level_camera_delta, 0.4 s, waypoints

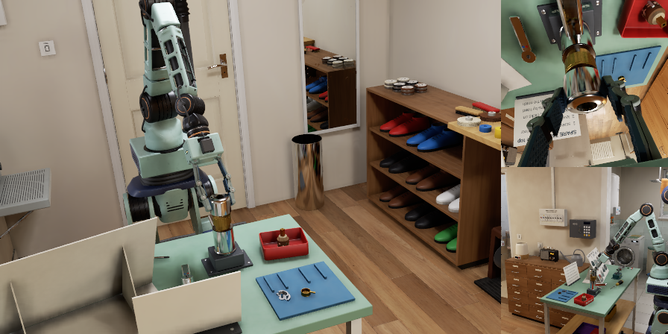R -139 640 1367, 23 82 -52, 91 1 42, 57. Base. Camera 838, -3 37 93, 100 8 0

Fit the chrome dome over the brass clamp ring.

R500509500498500499488 B500500500
